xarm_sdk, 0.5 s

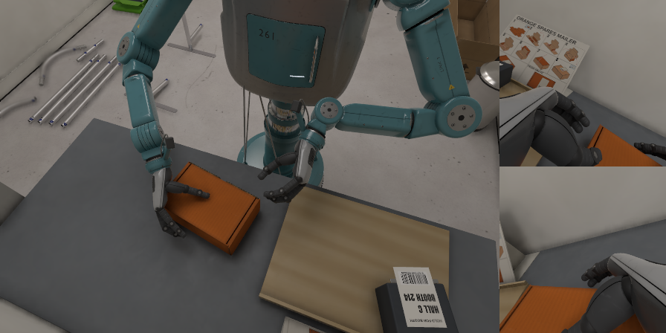R 580 -90 833, 6 85 -52, 97 -18 -18, 96, tips 17 -10 124, 21 101 126, 4 100 126. L 477 70 906, 53 -73 -44, -81 -59 0, 35, tips 15 -21 124, 21 -71 125, 4 -72 125. Base. Camera 784 156 1499, -49 -20 -85, -34 94 -3
right.set_servo_cartesian([579.7, -90.3, 832.8, -160.9, -56.3, 63.6])
right.set_gripper_position(847)
right.move_thumb(16.7, -10.1, 123.6)
right.move_index(21.2, 100.8, 125.5)
right.move_middle(4.1, 100.4, 125.6)
left.set_servo_cartesian([477.1, 69.7, 906.1, 179.9, -64.1, -54.0])
left.set_gripper_position(311)
left.move_thumb(14.9, -21.5, 124.3)
left.move_index(20.9, -71.4, 125.4)
left.move_middle(4.2, -71.8, 125.4)
base.move(0.0, 0.0, 0.0)

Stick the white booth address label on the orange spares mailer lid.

right.set_servo_cartesian([577.3, -107.4, 892.0, -171.6, -50.5, 75.6])
right.set_gripper_position(823)
right.move_thumb(14.7, -7.1, 124.3)
right.move_index(21.1, 100.4, 125.5)
right.move_middle(4.2, 100.3, 125.6)
left.set_servo_cartesian([483.6, 87.2, 912.1, 180.0, -64.1, -54.0])
left.set_gripper_position(310)
left.move_thumb(15.1, -21.3, 124.1)
left.move_index(21.0, -71.6, 125.7)
left.move_middle(4.1, -72.0, 125.5)
